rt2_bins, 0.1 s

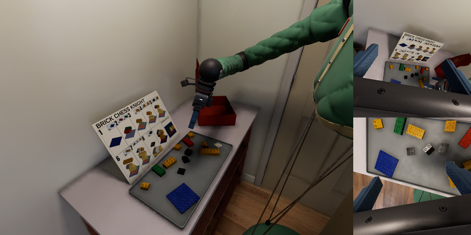R 542 108 1070, 19 28 -94, 34 -92 -20, 110. L 607 542 1471, 65 -41 -64, -15 -89 42, 110. Camera 264 652 1437, 48 -72 -50, -85 -53 -4

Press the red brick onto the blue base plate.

0 122 129 118 121 122 145 0 128 128 128 128 128 128 0
